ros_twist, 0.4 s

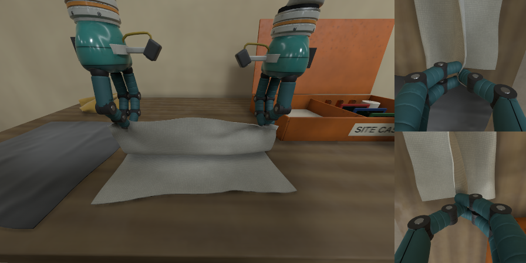R 461 -150 101, 0 1 -100, 100 -1 0, 0, tips 0 1 141, 12 0 143, -12 5 146. L 433 139 112, 0 0 -100, -100 -1 0, 0, tips 0 5 143, 12 -6 144, -12 -6 144. Base. Head 0 28. Camera 196 0 214, 88 0 -47, 0 -100 0

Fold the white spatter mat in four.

right_twist: {linear: {x: -0.081, y: 0.001, z: -0.056}, angular: {x: 0.00, y: 0.00, z: 0.00}}
right_gripper: {position: 0.000}
right_thumb: {thumb_x: 0.000, thumb_y: 0.000, thumb_z: 0.000}
right_index: {index_x: 0.000, index_y: 0.000, index_z: 0.000}
right_middle: {middle_x: 0.000, middle_y: 0.000, middle_z: 0.000}
left_twist: {linear: {x: -0.084, y: -0.001, z: -0.060}, angular: {x: 0.00, y: 0.00, z: 0.00}}
left_gripper: {position: 0.000}
left_thumb: {thumb_x: 0.000, thumb_y: 0.000, thumb_z: 0.000}
left_index: {index_x: 0.000, index_y: 0.000, index_z: 0.000}
left_middle: {middle_x: 0.000, middle_y: 0.000, middle_z: 0.000}
cmd_vel: {linear: {x: 0.000, y: 0.000}, angular: {z: 0.000}}
head: {pan: 0.00, tilt: 0.00}
